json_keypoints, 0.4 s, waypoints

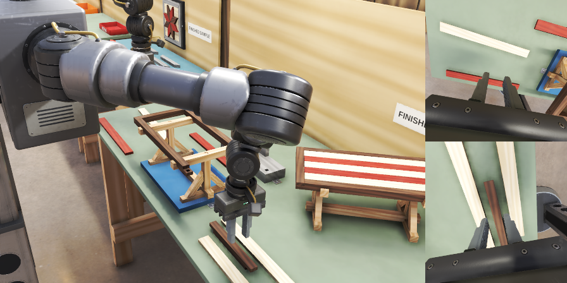R 377 -374 65, 0 0 -100, -100 0 0, 30. L 440 376 203, -1 0 -100, 1 -100 0, 28. Base. Camera -66 -1016 714, 44 77 -46, 87 -49 1
{"right": {"points": [376.8, -374.3, 185.5, 401.6, -374.1, 65.4, 351.6, -374.3, 65.5]}, "left": {"points": [441.0, 376.3, 322.6, 440.4, 352.0, 202.7, 440.1, 400.1, 202.6]}, "base": [0.0, 0.0, 0.000]}

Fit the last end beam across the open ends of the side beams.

{"right": {"points": [377.2, -374.7, 185.0, 401.9, -374.6, 64.9, 351.9, -374.6, 65.0]}, "left": {"points": [441.4, 389.2, 323.4, 440.8, 365.5, 203.3, 440.5, 413.5, 203.4]}, "base": [-0.1, 0.0, 0.000]}
